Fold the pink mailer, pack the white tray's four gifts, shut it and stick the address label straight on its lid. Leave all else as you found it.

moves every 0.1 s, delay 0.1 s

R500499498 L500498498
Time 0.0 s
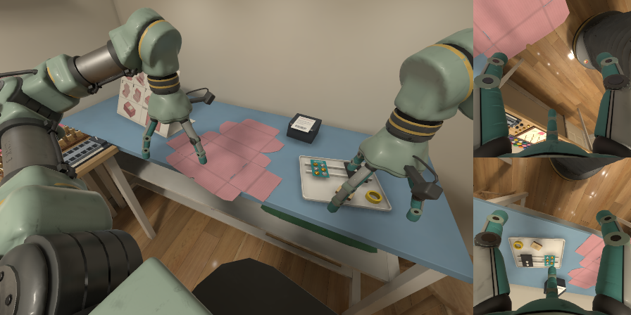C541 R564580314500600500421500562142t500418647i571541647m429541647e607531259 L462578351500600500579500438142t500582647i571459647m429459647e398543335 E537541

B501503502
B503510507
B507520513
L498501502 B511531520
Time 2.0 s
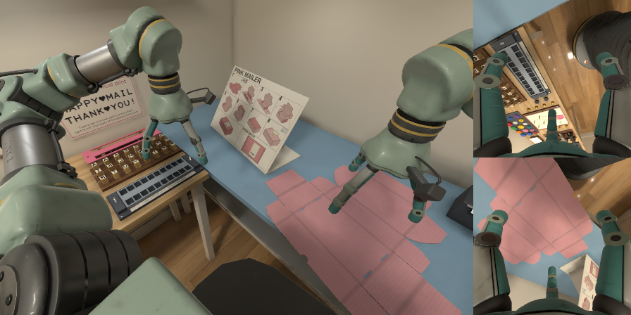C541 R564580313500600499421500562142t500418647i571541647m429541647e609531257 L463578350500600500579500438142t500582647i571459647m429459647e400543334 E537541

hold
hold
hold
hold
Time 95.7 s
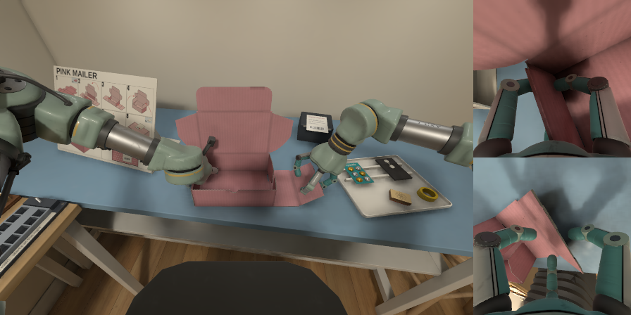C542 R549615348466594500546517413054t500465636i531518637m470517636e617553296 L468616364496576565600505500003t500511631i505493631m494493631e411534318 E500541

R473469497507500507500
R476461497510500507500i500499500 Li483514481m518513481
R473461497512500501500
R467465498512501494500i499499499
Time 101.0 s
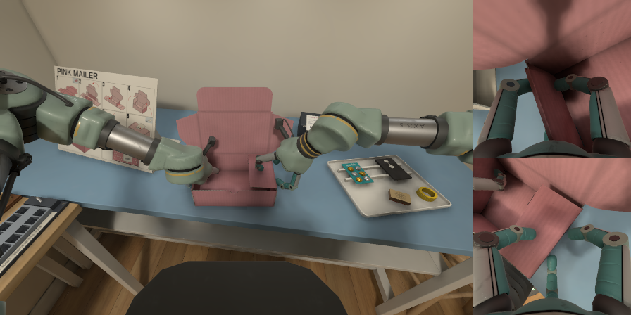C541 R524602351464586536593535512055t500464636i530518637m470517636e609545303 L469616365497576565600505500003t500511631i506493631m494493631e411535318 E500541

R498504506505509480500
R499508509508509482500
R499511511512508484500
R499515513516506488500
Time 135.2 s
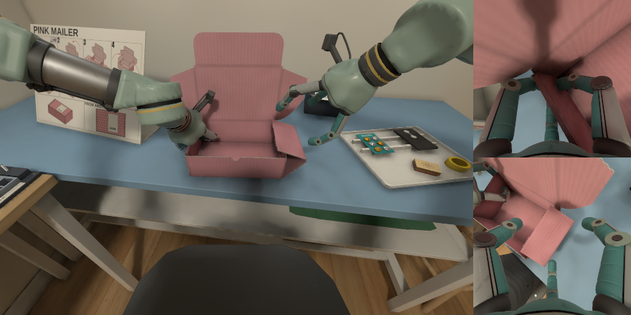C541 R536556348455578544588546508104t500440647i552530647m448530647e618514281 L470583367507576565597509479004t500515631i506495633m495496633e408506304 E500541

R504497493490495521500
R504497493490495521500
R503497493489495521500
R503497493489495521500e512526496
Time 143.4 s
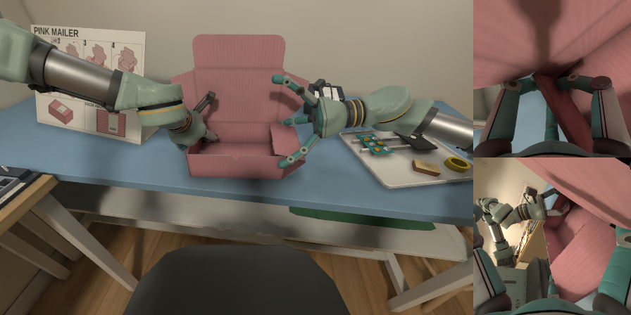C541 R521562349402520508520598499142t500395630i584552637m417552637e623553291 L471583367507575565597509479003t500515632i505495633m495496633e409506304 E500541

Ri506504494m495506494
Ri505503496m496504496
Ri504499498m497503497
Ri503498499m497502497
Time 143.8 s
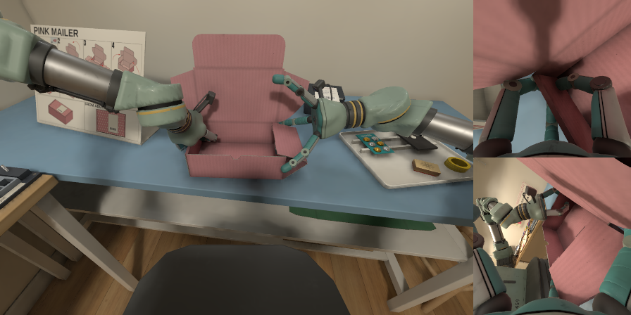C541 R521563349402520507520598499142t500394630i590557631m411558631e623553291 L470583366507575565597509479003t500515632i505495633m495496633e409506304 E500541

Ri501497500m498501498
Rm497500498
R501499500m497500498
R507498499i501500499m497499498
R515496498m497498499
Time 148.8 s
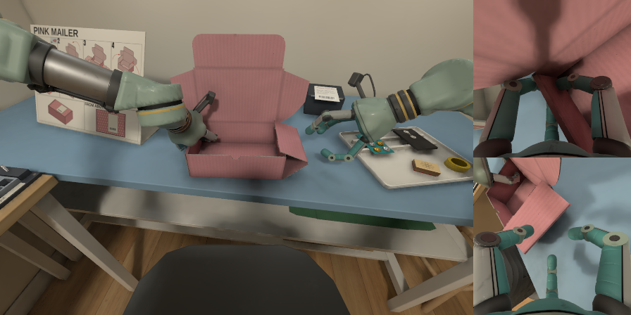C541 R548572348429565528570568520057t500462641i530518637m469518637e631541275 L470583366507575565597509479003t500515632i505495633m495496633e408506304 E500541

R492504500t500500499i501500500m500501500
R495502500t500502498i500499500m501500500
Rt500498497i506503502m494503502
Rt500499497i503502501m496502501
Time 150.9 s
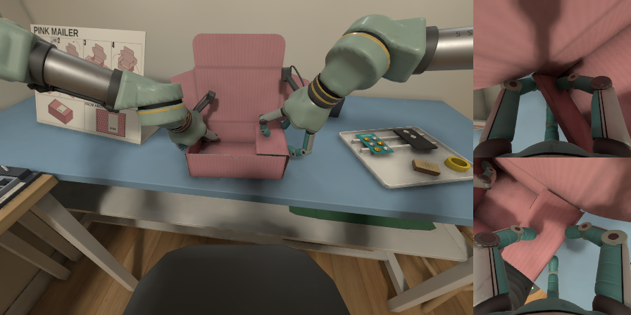C541 R525571350472588539596527506054t500465637i531512636m469521636e604512295 L471583367507575565597509479003t500515632i505495633m495496633e409506304 E500541

R499510510507510481500i502511503m501492500
R500514513511510483500i502512503m501491500
R501519516515508487500i503513504
R501523517517506491500i504514505m503489499
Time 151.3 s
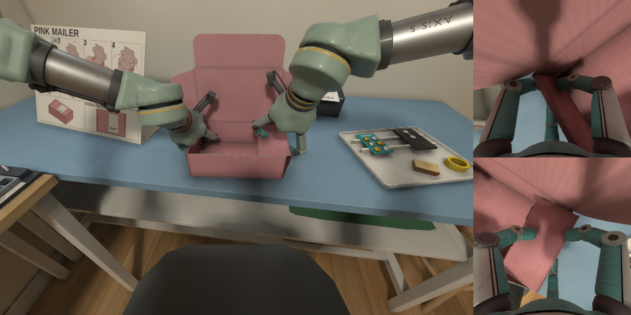C541 R526573353497587549600505497054t500465637i527514633m467522637e591502298 L471583367507575565597509479003t500515632i505495633m495496633e409506305 E500541

R501522514512504496500i507514506m504488498
R502520511506502499500i509514508m505488498 Lm523514476
Ri510514509m505487497 Lt500484488
Ri509515510
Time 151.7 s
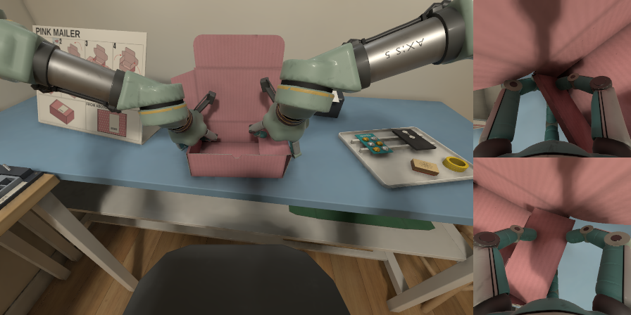C541 R525575357504579562600499495055t500465636i529517633m468521637e584500300 L471583368507575565597509479003t500515632i505495633m495496633e410507306 E500541

Ri502503503m503493499
Ri497492498m501496500
Rt500501499i496490498m503498497
R499499501500500500500t500512496i490488493m509497497
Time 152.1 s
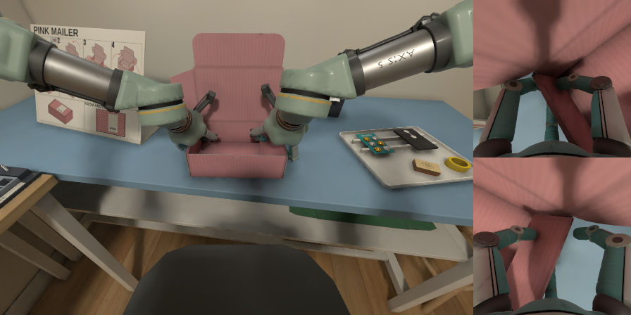C541 R526579357504580560600500494056t500465637i533523639m471513636e584502301 L470583366507575565597510479003t500515632i505495633m495496633e409506304 E500541

R500500503500499499500t500511496i489491494m510498497
R501501505501498499500i490493495
R501502506501498499500t500494502i497498499m504498497
R501503506501498499500t500499501i494496497m511493493
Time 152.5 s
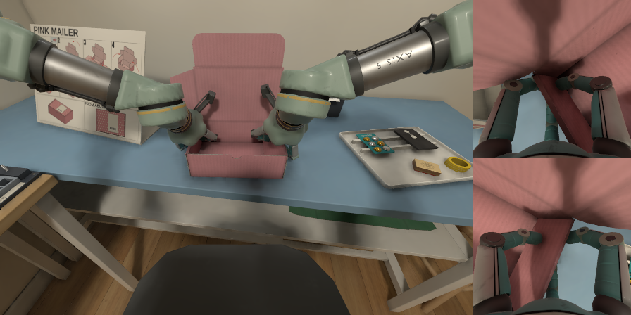C541 R526580358503580560600499496035t500475633i523513633m479513633e584502301 L471583366507575565597509479003t500515632i505495633m495496633e409506304 E500541

R501503506501498499500t500508497i486491491m518489487
R501503506501498499500t500516492i482489487m520488484
R500503506500497499500t500510496i489493493m511491492e498501502
R498502506500497499500t500508495i492494497m508490499
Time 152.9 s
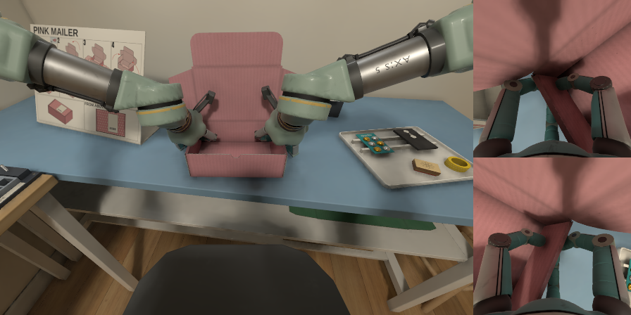C541 R527581360503579561600498497010t500482630i510508625m494508623e584504302 L470583366507575565597509479003t500515632i505495633m495496633e409506304 E500541

R497502506500497499500t500502499i499497503m502493505
R497502505501498499500t500500501i502499504m501495504
Rt500497503m499496503
Rt500496503i503501501m497496502
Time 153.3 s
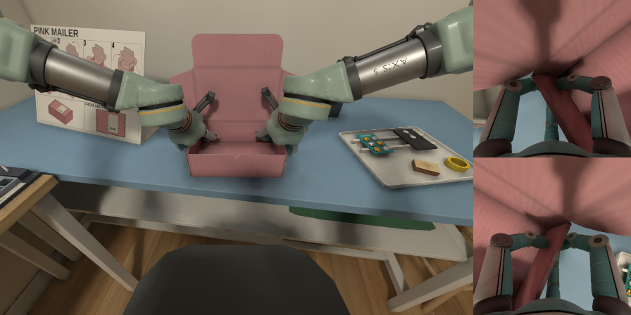C541 R528582362502579561600497500007t500485629i509507629m495506629e584504302 L470583367506575565597510480003t500514632i505495633m495496633e409506304 E500541

Rt500496502i503501501m496497502
Rt500497501i504501501m496497502
Rt500498501i504501501m496497502
R498500500
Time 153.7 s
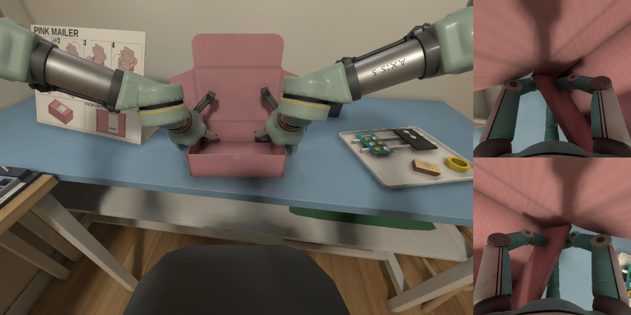C541 R527582362502579562600497500014t500480632i512509630m493507630e584504302 L470583366506575565597510480003t500514632i505495633m495496633e409506304 E500541

R498500500500499499500t500501500i498497499m499494500
R499500500500497498500t500505498i493495495m504492496
R499500501500496498500t500507496i490493493m507490493
R499500501501495498500m507490493
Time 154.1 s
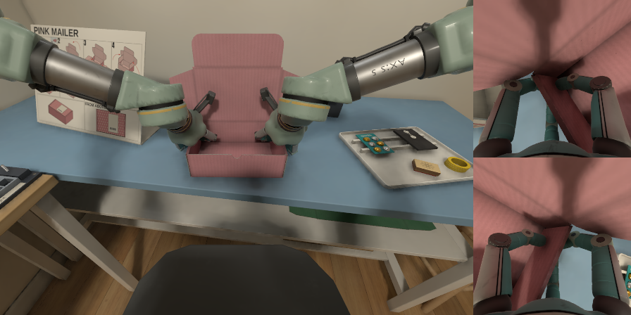C541 R528582362503579562600495502011t500482631i511508629m493507631e584504302 L470583366506575565597510480003t500514632i505495633m495496633e409506304 E500541

R499499501501495497500t500506498i493494495m508490493
R498499501501495497500t500504500i494496498m509491494
R498499501501495497500t500504500i494496498
R498500502501495497500t500505499i493495497m510491492
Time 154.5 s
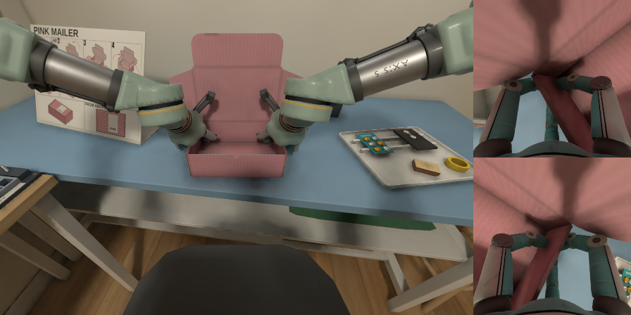C541 R528582363502578562599492507005t500485631i508505628m494504631e585504302 L470583366506575565597510480003t500514632i505495633m495496633e409506304 E500541

R499500502501495498500t500506498m511490491
Ri493495495
Rm512490490
hold
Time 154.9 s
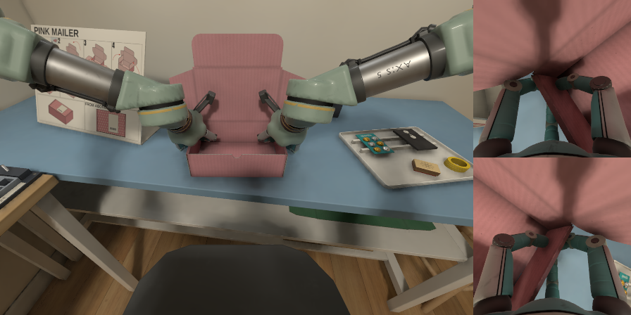C541 R528582363500577563599490511004t500485632i507505629m494504631e585504302 L470583367506575565598510480003t500514632i505495633m495496633e409506305 E500541

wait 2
R499501500502499500500t500504499i495496496m510491491
R499502500503499500500i496497497m509491492
R499503500504499500500t500503499m509492492
R498505500504500500500i497497498m508492493
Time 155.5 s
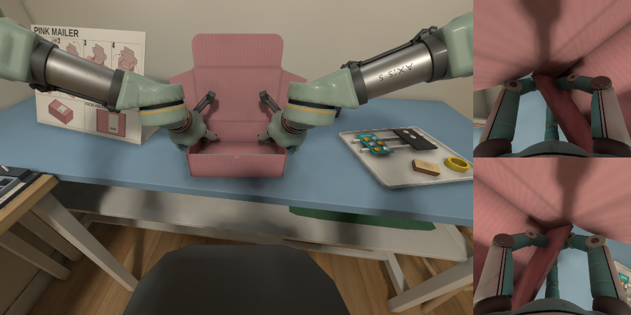C541 R528582363500576565599490512004t500485632i507505630m495504631e586504302 L470583367506575565598510480003t500514632i505495633m495496633e409506305 E500541

R498506500t500503499
R498508500503500500500i497498498m507492493
R499509500
R499510501i498498498m506492494
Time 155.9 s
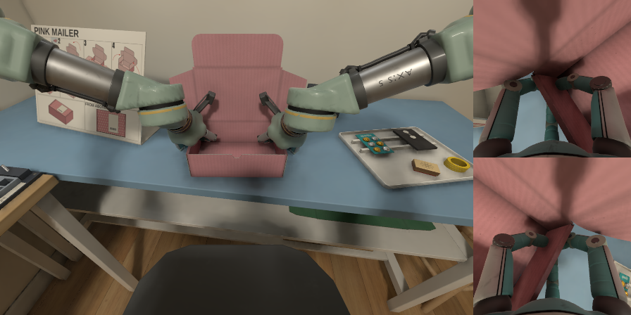C541 R528582363500574567599490511004t500485632i508505630m495504631e586505302 L470583367506575565598510480003t500514632i505495633m495496633e409506305 E500541

R499511501502500499500t500504497m506495497
R499512501
R499513501i497497499m505495497
R500513501504499499500
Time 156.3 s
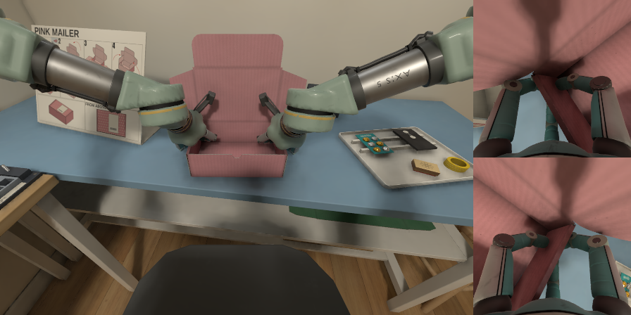C541 R528583363500575566599491511005t500486631i509507630m497505631e586505303 L470583367506575565598510480003t500514632i505495633m495496633e409506305 E500541

hold
hold
hold
Rt500502499i497497498m503495497
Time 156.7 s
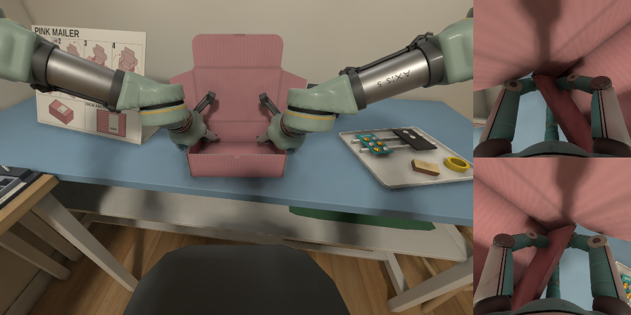C541 R528583363499575566599491511005t500486631i509507630m497506631e586505303 L470583367506575565598510480003t500514632i505495633m495496633e410506305 E500541

Rt500501500i499499500m501498500
Rt500499500i501500500m499500500
Rt500498500i502501500m498501500
Rt500496500i503501500m497501499
Rt500495500i504501500m496502499
R502510501t500493500i510503501m485506500
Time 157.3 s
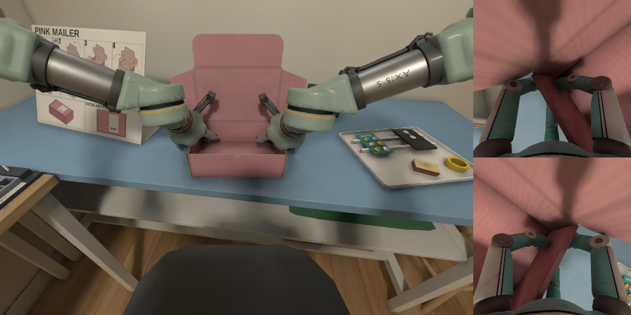C541 R527584363498576565599492512010t500484631i510509630m495508632e586505303 L470583367506575565598510480003t500514632i505495633m495496633e410506305 E500541

Rt500495501i512503503m483506501
Ri512502503m487503501
Rt500499501i510500503m496500501
R504505501504499500500i508499502m501499501
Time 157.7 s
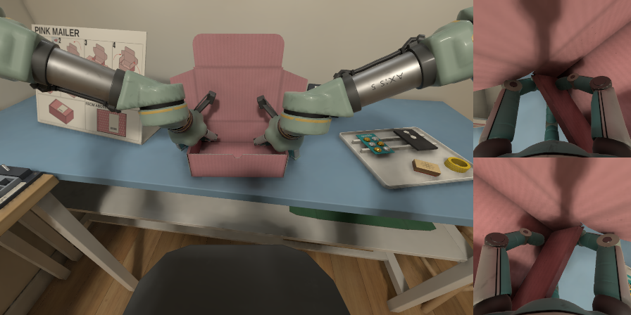C541 R527585363501575566599490511031t500478632i519514632m480513632e584505304 L471583367506575565598510480003t500514632i505495633m495496633e410506305 E500541

R504503501503500501500i505498501
R503500502502501502500i504497501m501499500
R502497502501501503500i502497501
R501495502500501503500i501497501
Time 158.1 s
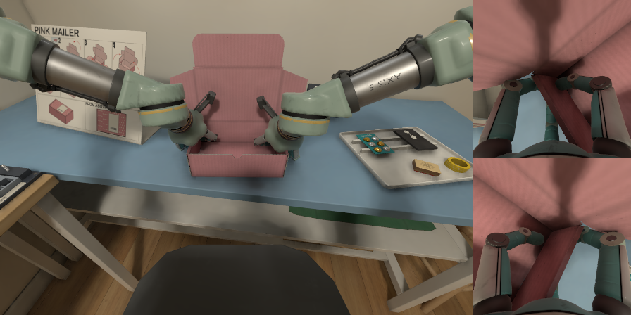C541 R527585362502575566599490509033t500477632i525514633m480512633e584505304 L471583367506575565598510480003t500514632i505495633m495496633e410506305 E500541

R500493502499502503500i500497500
R499491502498502503500i499498500
R498490502498503503500
R498491501497502503500i499499499
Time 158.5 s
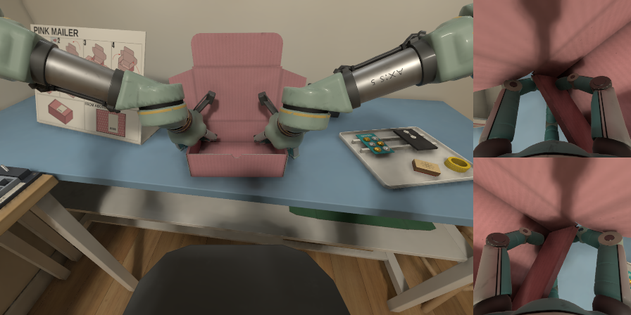C541 R527583363501576565600493506032t500477632i523512633m480511633e584505303 L470583366506575565598510480003t500514632i505495633m495496633e409506304 E500541

R498493501498502502500
R499496500i500499499
Ri500499500
hold
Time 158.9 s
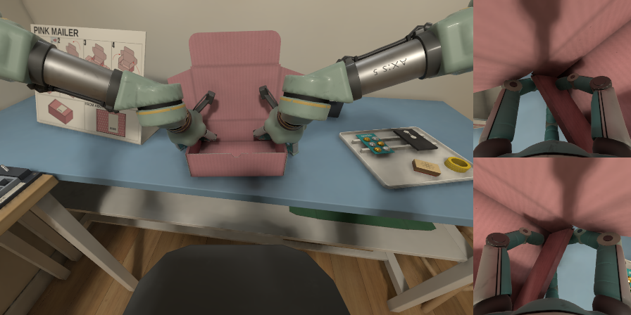C541 R527581363501578563600496503031t500477632i521512633m480511633e585504302 L470583366507575565597509479003t500514632i505495633m495496633e409506304 E500541

hold
Rt500491500i509503501m492505500 Lt500492494i487509489m513508489
Rt500488505i519509511m485509510 Lt500501500i499500500m501500500
Rt500485511i519509512m486508511 Lt500502500i501499500m499499500
Rt500489510i520510511m491505508 Lt500503500i502499500m498499500
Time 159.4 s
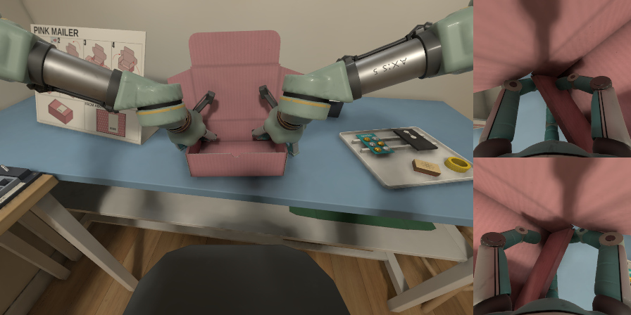C541 R527581363501578563600496503045t500470634i527515636m473515635e585504302 L470583366507575565597509479004t500514631i505494634m495496633e409506304 E500541

Ri514506505 Lt500504500i503499499m497499499
Rt500495503 Lt500507500i511496499m491495499
Rt500499499i504501500 Lt500514501i521492498m484491499
Ri501499500 Lt500516506i530487502m479488504
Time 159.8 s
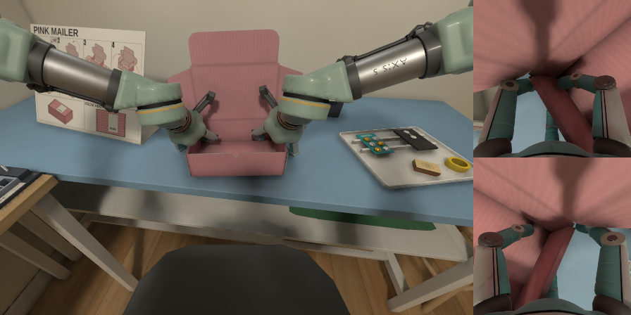C541 R527581363501578563600496503073t500459645i545525647m464521643e585504302 L471583366508576565597509478013t500520632i508491633m490493633e409506304 E500541

Rt500501499i499498499 Lt500520514i535485510m479489511
Ri497498499 Lt500512512i531488510
Ri497497498 Lt500504504i524492507
Ri497497498 Lt500499499i514497503
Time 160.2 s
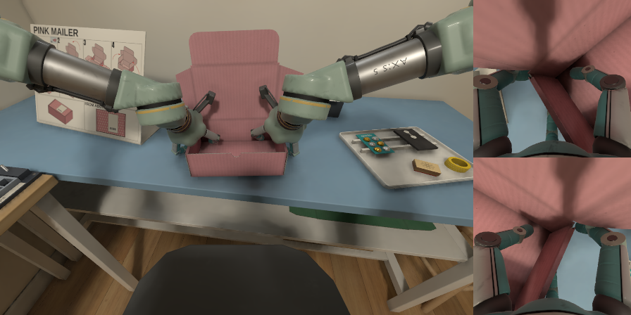C541 R527581363501578563600496503072t500459643i542525647m464521643e585504302 L471583366508576565597509478068t500542644i541475641m469481641e408506304 E500541

Ri498497499 Lt500502500i507501502m493498503
Ri499497499 Lt500500499i501503501m492497503
Ri499497499 Lt500500499i497505500m491497503
Li494506500m490497503
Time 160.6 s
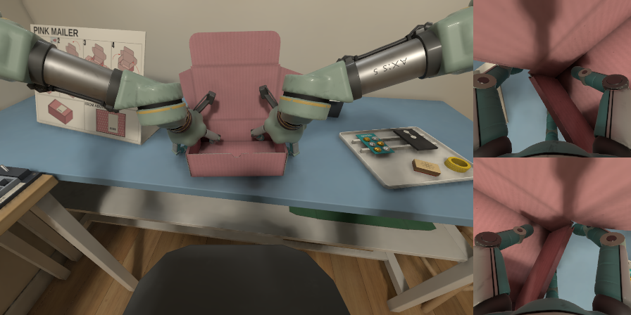C541 R527581363501578563600496503068t500459644i537522645m464521643e585504302 L471583366507576565597509478075t500542644i551472645m469481642e409506304 E500541

Li492507500m489496503
Ri501498500 Li491507499m488496503
L498510501505499501500i492506499m487496503
L499508500504497500500i493505499m486495503
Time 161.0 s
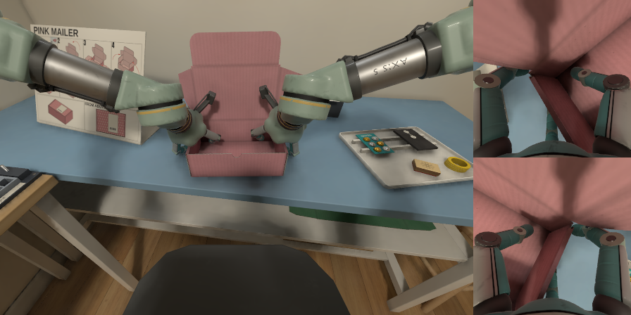C541 R527581363501578563600496503067t500459644i536521644m464521643e585504302 L471583366507576565597510479068t500541643i542477644m469481642e409506304 E500541

Ri502498501 L500505499503495499500i495504499m485495503
L500502498502494499500m484495503
L500500498501494498500m483495503
Ri502500500 L501497497500495498500i499501500m482496503
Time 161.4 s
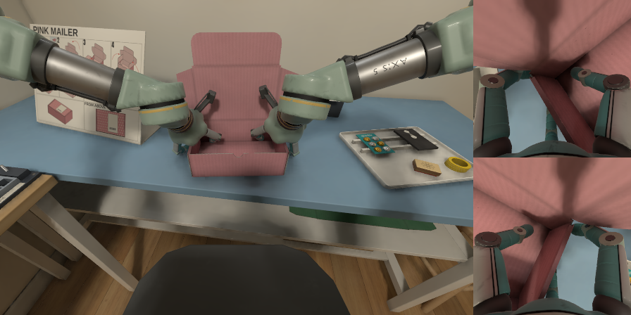C541 R526581363501578563600496503067t500459644i537520645m464521643e585504302 L471583366505576565598508482063t500541643i535481643m469479643e410506304 E500541

L501495496499495497500i500499500m482497502
Ri500501499 L502494496498495497500i501498500
R500495496i499501499 L501490494498495497500i502498501m485499501
R499487492i498501499 L501484490
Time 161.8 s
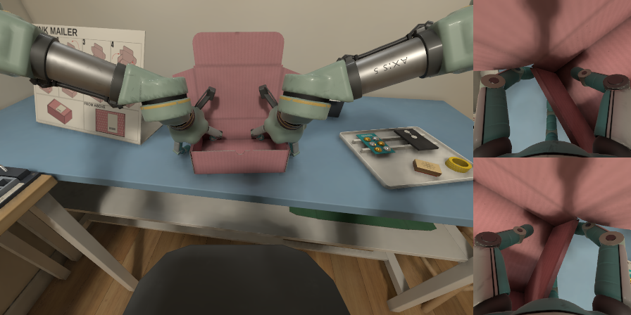C542 R526581363501578563600496504067t500459644i538520645m464521643e585504301 L471581365504577564599506487067t500541643i534481643m462477645e410505303 E500541

R498474486 L501473485i501499500m492500500
R498460481 L502460481m502501499e498477479
R498449478 L502448479m510502498e497472473
R499442477 L501441477m511502498e496470469
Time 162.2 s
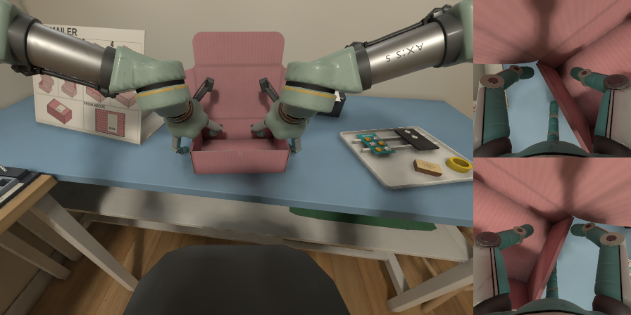C542 R526574359501578563600496504067t500459644i536521644m464521643e585500297 L472574361503578563599504490074t500541643i535480643m452477645e410500299 E500541

R499449481 L501449480m508502499e496477474
R499467488 L500467487e498486484
Lm502501500
hold
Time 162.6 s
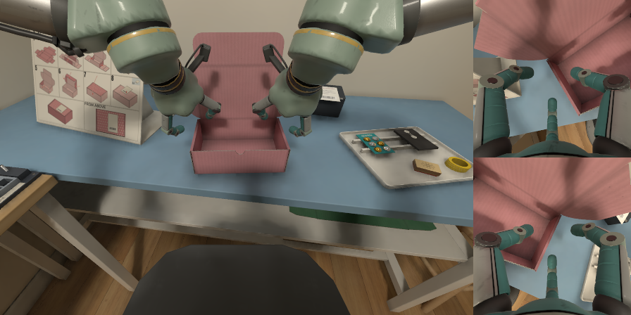C541 R526557353501578563600496504067t500459644i536521644m464521643e587491289 L472557355503577563599504490067t500541643i536480643m463479643e408491291 E500541

R500499500 Lm501500500
hold
hold
hold
